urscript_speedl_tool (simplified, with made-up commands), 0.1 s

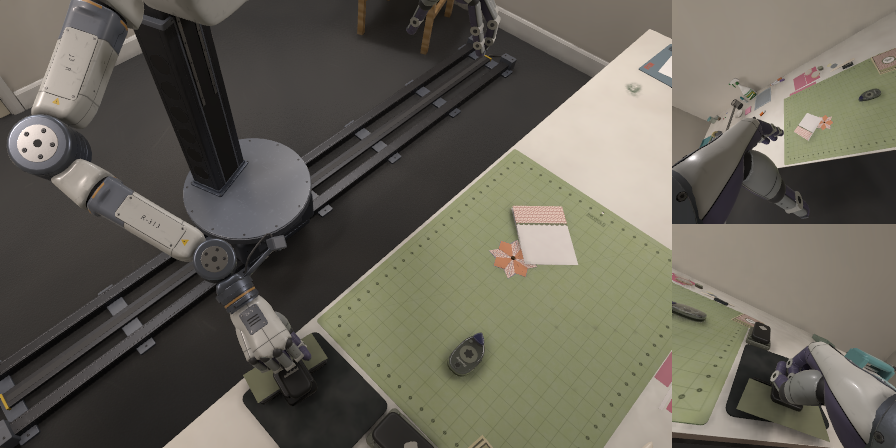R -70 810 252, 41 86 -29, 40 -46 -79, 0, tips 35 65 101, 20 42 63, 5 40 64, -10 38 59, -22 37 54. L 176 468 669, 0 100 0, -89 0 45, 96, tips 15 12 123, 21 -106 124, 4 -106 125, -13 -107 122, -28 -104 102. Base. Camera 846, 0 83 55, 100 0 0

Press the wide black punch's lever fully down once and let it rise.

right: speedl(in_tool([-0.015, -0.025, 0.055, 0.00, 0.00, 0.00]), a=5)
right: rq_move(255)
right: set_thumb([0.000, 0.000, 0.000])
right: set_index([0.000, 0.000, 0.000])
right: set_middle([0.000, 0.000, 0.000])
right: set_ring([0.000, 0.000, 0.000])
right: set_little([0.000, 0.000, 0.000])
left: speedl(in_tool([0.000, 0.000, 0.000, 0.00, 0.00, 0.00]), a=5)
left: rq_move(0)
left: set_thumb([0.000, 0.000, 0.000])
left: set_index([0.000, 0.000, 0.000])
left: set_middle([0.000, 0.000, 0.000])
left: set_ring([0.000, 0.000, 0.000])
left: set_little([0.000, 0.000, 0.000])
set_base([0.000, 0.000, 0.00])
